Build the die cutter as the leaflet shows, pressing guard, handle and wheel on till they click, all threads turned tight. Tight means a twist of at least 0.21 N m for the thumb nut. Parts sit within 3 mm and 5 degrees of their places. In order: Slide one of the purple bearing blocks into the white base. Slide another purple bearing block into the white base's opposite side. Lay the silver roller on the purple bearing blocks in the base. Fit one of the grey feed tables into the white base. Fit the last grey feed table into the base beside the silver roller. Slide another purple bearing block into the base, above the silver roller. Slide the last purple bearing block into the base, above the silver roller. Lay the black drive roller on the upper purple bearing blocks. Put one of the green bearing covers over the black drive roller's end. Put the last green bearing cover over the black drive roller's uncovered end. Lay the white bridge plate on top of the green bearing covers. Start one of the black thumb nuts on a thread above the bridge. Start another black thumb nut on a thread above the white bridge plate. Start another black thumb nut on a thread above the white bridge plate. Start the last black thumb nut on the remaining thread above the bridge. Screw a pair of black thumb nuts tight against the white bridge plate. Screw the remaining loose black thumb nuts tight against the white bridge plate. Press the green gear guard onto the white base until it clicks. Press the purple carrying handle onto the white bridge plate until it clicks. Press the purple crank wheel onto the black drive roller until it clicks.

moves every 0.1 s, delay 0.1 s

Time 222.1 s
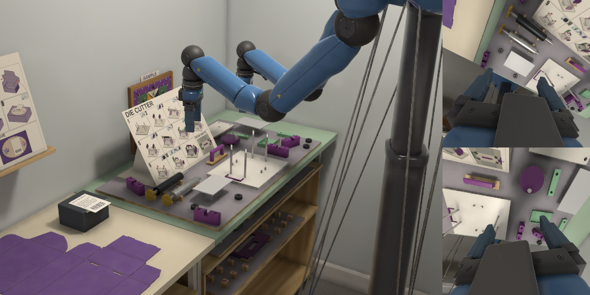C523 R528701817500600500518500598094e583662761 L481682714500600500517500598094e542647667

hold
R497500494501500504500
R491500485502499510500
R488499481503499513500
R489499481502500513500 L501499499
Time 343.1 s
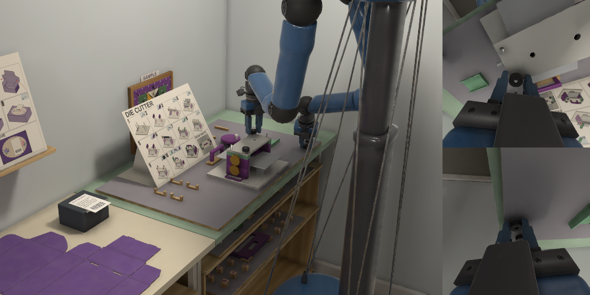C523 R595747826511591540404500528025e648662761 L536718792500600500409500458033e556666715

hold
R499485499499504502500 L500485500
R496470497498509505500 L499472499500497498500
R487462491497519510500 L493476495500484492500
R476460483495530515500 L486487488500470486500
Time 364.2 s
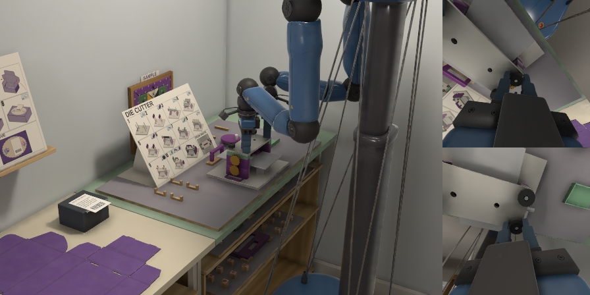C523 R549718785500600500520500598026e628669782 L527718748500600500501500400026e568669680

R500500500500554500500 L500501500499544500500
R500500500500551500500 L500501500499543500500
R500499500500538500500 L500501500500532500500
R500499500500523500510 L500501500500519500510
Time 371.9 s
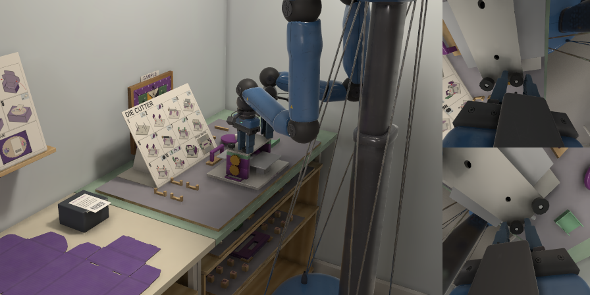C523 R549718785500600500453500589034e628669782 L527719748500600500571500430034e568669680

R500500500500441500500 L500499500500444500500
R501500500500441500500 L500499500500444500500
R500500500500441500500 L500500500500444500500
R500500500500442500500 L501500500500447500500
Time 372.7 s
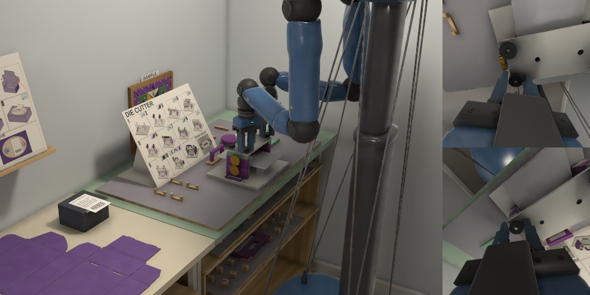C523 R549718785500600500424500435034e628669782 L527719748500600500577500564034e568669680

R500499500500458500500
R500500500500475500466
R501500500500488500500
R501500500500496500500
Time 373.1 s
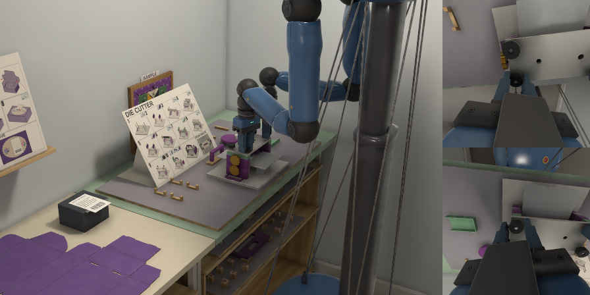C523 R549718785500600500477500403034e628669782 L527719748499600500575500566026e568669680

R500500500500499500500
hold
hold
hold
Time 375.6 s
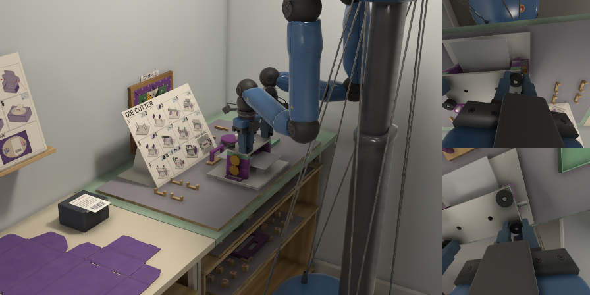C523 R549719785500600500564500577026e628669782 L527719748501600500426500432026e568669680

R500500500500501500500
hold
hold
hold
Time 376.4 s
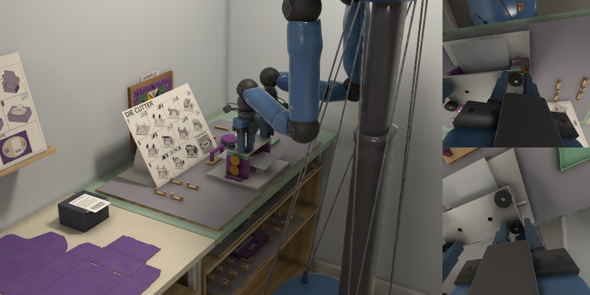C523 R549719785500600500561500579034e629669782 L527719748500600500429500430034e568669680

R500499500500443500500 L500499500500445500500
R501499500500443500500 L500499500500445500500
R501500500500443500500 L500500500500444500500
R500500500500443500500 L500500500500444500500
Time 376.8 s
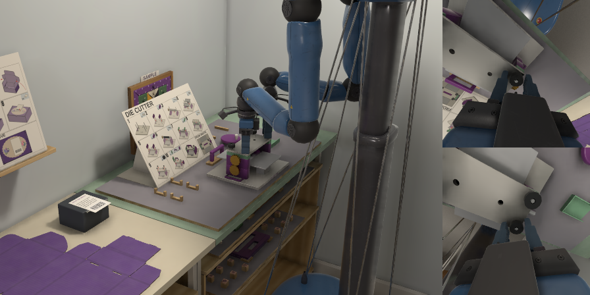C523 R549718785500600500480500598034e628669782 L527719748500600500504500400034e568669680

R500500500500443500500 L500500500500444500500
R500500500500442500500 L500500500500444500500
R500500500500442500500 L500500500500444500500
R500500500500443500500 L500499500500444500500
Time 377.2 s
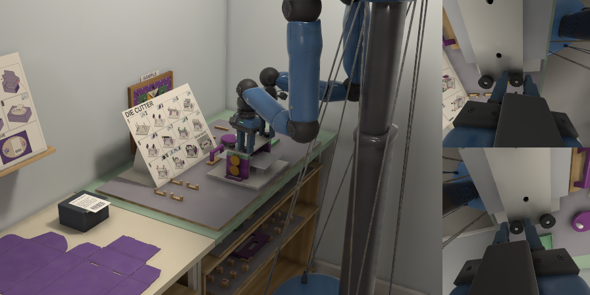C523 R549719785500600500412500547034e628669782 L527719748500600500578500438034e568669680

R500500500500443500500 L501499500500444500500
R500499500500443500500 L501500500500444500500
R500499500500442500500 L500500499500444500500
R500500500500442500500 L500500499500447500500
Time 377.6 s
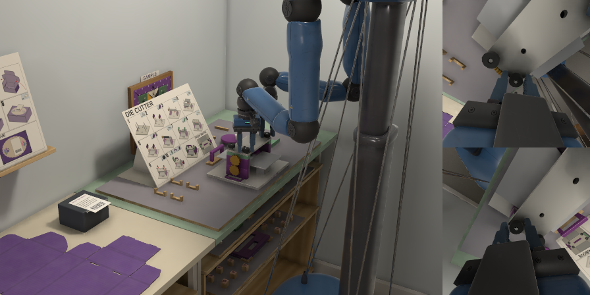C523 R549719785500600500407500463034e628669782 L527719748500600500598500518034e568669680

R500500500500443500500 L500500500500460500500
R500500499500446500500 L500500500500476500466
R500500500500459500500 L500500500500488500500
R500500500500475500466
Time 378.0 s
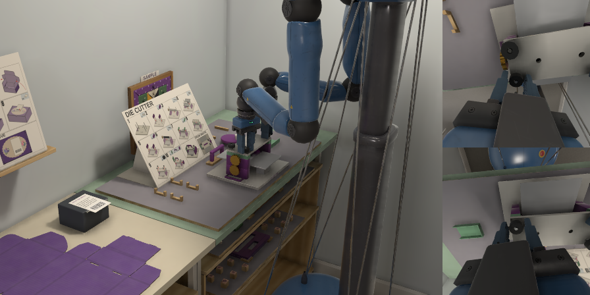C523 R549719785501600500465500406034e628669782 L527719748500600500576500565034e568669680

R500499500500488501500 L500500500500499500500
R500499500500496501500
R500500500500499500500 L500499500
hold
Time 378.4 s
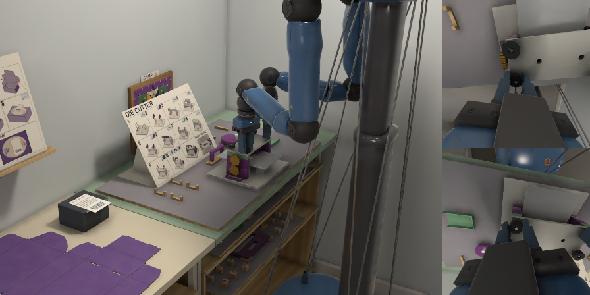C523 R549718785500600500481500402026e629669782 L527719748500600500575500567026e568669680

hold
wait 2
R500500500500524500500 L500499500500521500500
R500500500500549500500 L500499500500542500500
R500500500500557500500 L500499500500549500500
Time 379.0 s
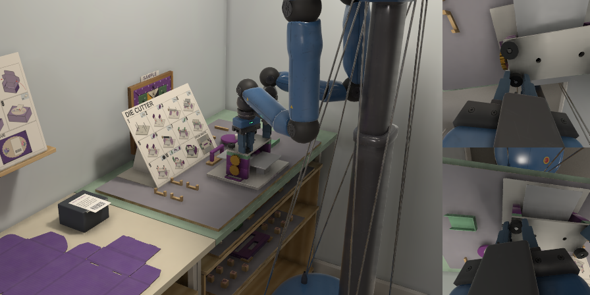C523 R549718785500600500467500406025e629669782 L527719748500600500582500557026e568669680

R500500500500557500500 L500499500500549500500
R500500499500558500500 L500499500500549500500
R500500499500558500500 L500499500500549500500
R500500499500557500500 L500499500500549500500
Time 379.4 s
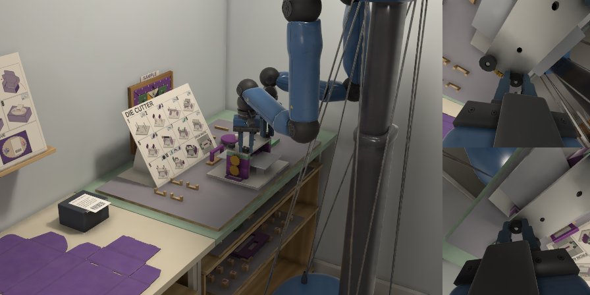C523 R549719785500600500406500465025e628669782 L527719748500600500599500485026e568669680

R500500499500557500500 L500499500500549500500
R500500499500557500500 L500499500500550500500
R500500499500557500500 L499500500500550500500
R500500499500558500500 L499500500500549500500
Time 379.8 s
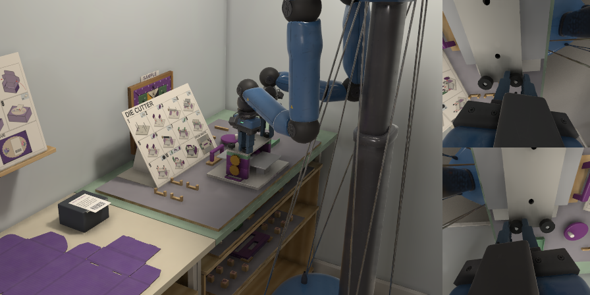C523 R549719785500600500413500549025e628669782 L527719748500600500562500421026e568669680

R500500500500558501500 L499500500500549500500
R500500500500558501500 L499500500500549500500
R500500500500557500500 L499500500500549500500
R500500500500557500500 L499500500500549500500
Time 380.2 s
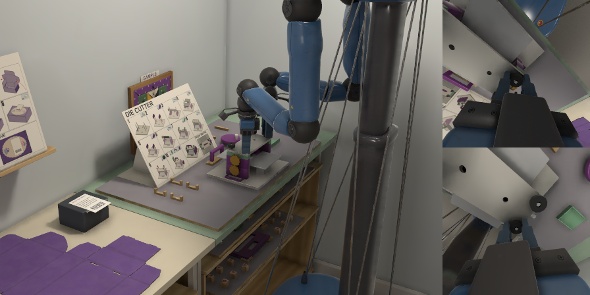C523 R549719785500600500483500599025e628669782 L527719748500600500492500400026e568669680

R500500500500555500500 L499500500500547500500
R500500500500541500500 L499500500500535500500
R500500500500525500510 L499500500500521500510
R500500500500513500509 L499499500500511500508
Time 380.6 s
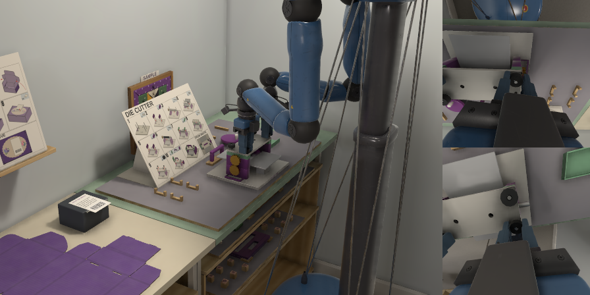C523 R549719785500600500556500583025e629669782 L527719748500600500432500427026e568669680

hold
hold
L500500500
hold
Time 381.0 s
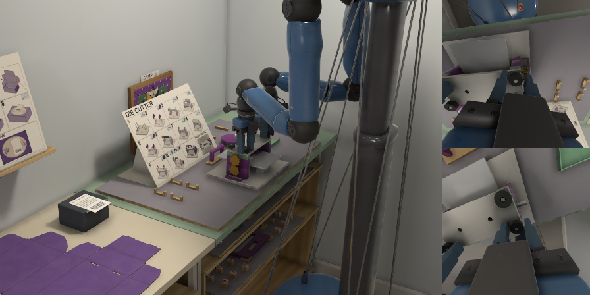C523 R549719785500600500565500576034e629669782 L527719748500600500425500434036e568669680

hold
hold
hold
R499500500500476500500 L500500500500477500500
R499500500500452500500 L500500500500454500500
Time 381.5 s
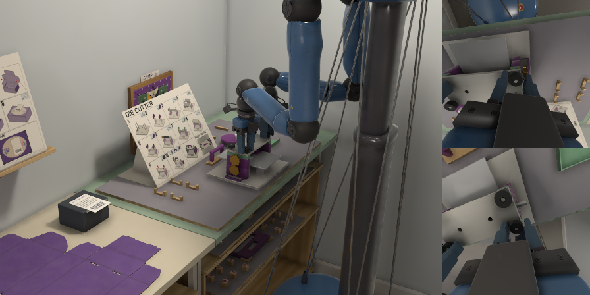C523 R549719785500600500561500579034e629669782 L527719748500600500429500430034e568669680

R500500500500443500500 L500500500500447500500
R501500500500442500500 L501500500500446500500
R500500500500443500500 L501500500500446500500
R500499500500443500500 L500500500500446500500
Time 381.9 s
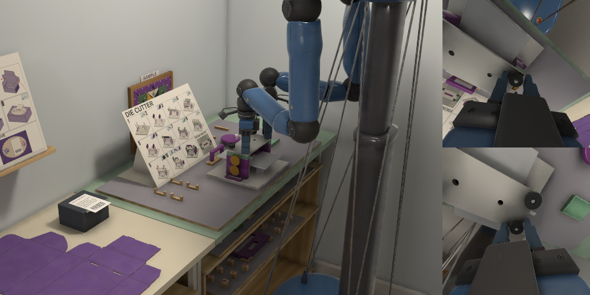C523 R549719785500600500480500598034e629669782 L527719748500600500502500400034e568669680

R500499500500443500500 L500500500500446500500
R500500500500442500500 L500499500500446500500
R500500500500442500500 L500499500500446500500
R500500500500443500500 L500500500500447500500
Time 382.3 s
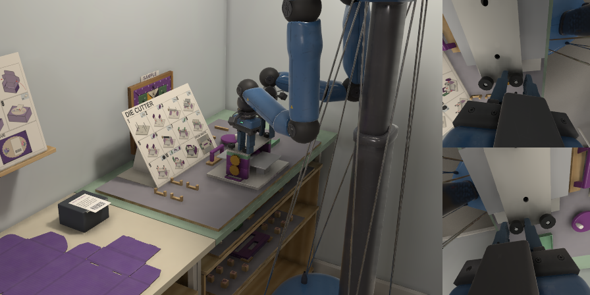C523 R549719785500600500412500547034e628669782 L527719748500600500575500433034e568669680

R500500500500443500500 L500500500500447500500
R500500499500443500500 L500500500500449500500
R500499499500443500500 L500500500500461500500
R500499500500442500500 L500500500500476500466
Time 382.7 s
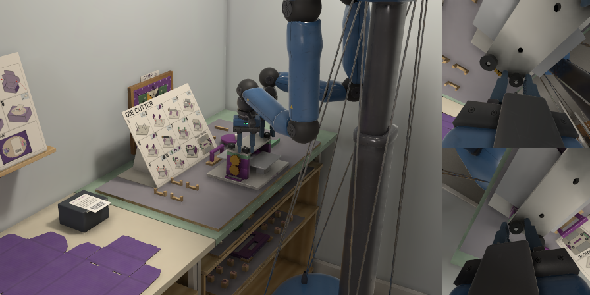C523 R549719785500600500407500463034e628669782 L527719748500600500600500504034e568669680

R500500500500442501500 L500499500500489500500
R500500500500446500500 L500499500500496500500
R501500500500460500500
R500500500500475500466
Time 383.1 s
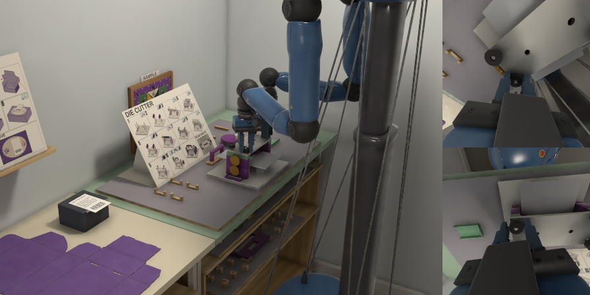C523 R549719785500600500465500406034e628669782 L527719748500600500598500521025e568669680

R500500500500487500500
hold
hold
R500500500500500500500
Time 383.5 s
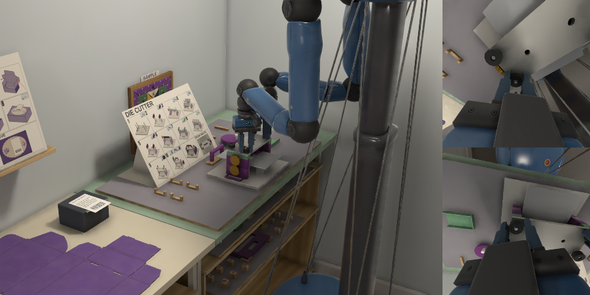C523 R549719785500600500481500402028e628669782 L527719748500600500598500520025e568669680

hold
hold
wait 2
R500500500500524500500 L500500500500518500500
R500500500500549500500 L500500500500535500500
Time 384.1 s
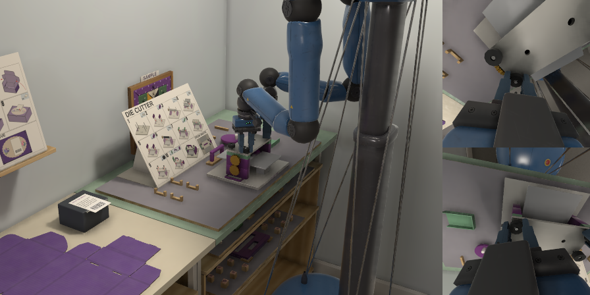C523 R549719785500600500476500403026e628669782 L527719748500600500599500517025e568669680

R500500500500557500500 L500500500500540500500
R500500500500557500500 L500500500500541500500
R500500499500557501500 L500500500500541500500
R500500499500558501500 L500500500500541500500
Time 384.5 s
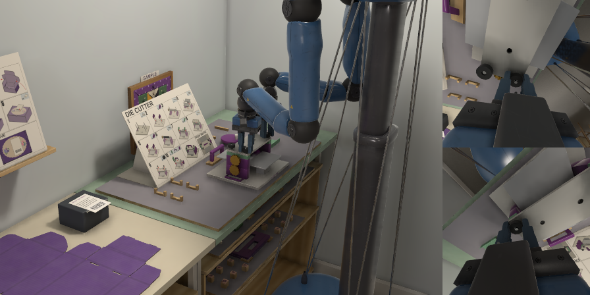C523 R549719785500600500411500455026e628669782 L527719748500600500590500456025e568669680

R500500499500558500500 L499500500500541500500
R500500499500557500500 L499500500500541500500
R500500499500557500500 L499500500500541500500
R500500499500558500500 L499500500500541500500
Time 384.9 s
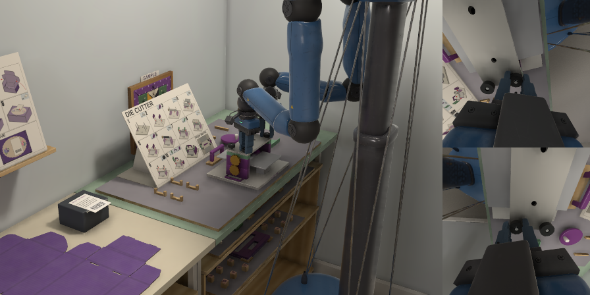C523 R549719785500600500408500540026e628669782 L527719748500600500547500412025e568669680

R500500499500558500500 L499500500500541500500
R500500500500557500500 L499500500500541500500
R500500500500557500500 L499500500499541500500
R500500500501558500500 L499500500499540500500
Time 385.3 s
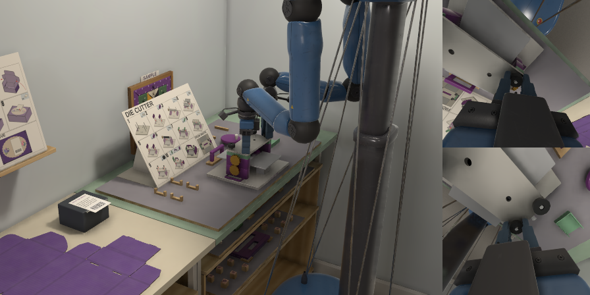C523 R549719785500600500472500596026e628669782 L527719748500600500486500401025e568669680

R500500500501558500500 L499500500499540500500
R500500500501555500500 L499500500499539500500
R500500500501541500500 L499500500500529500500
R500500500501525500510 L499500500500518500510
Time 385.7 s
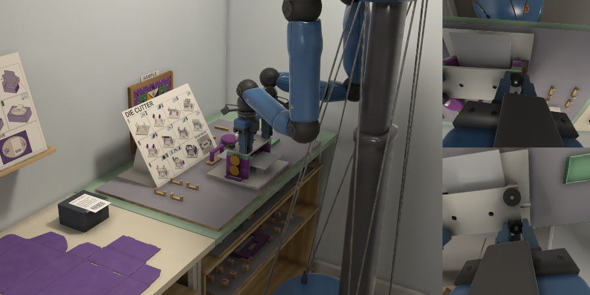C523 R549719785500600500552500585026e628669782 L527719748500600500434500425025e568669680

R500500500501512500508 L499500501499509500509
R500500500500504500500
L499500500500500500500
hold
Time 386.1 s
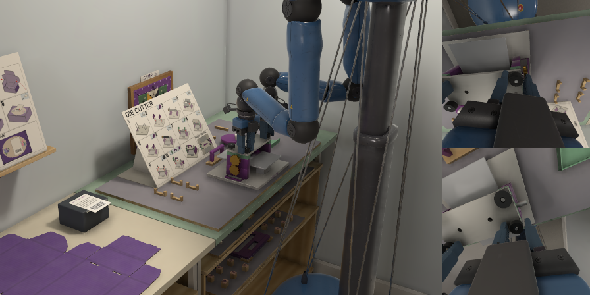C523 R549719785500600499566501576036e629669782 L527719749500600500425500434034e568669680

R500499500501500500500
hold
hold
hold
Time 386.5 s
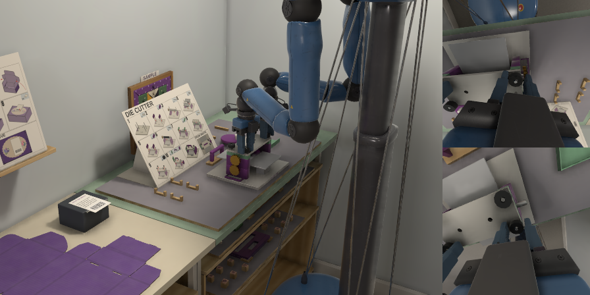C523 R549719785500600500566500576034e629669782 L527719748500600500425500433034e568669680

R500500500500475500500 L500500500500477500500
R500500500500451500500 L500500500500455500500
R500500500500444500500 L501500500500447500500
R500500500500443500500 L501499500500446500500
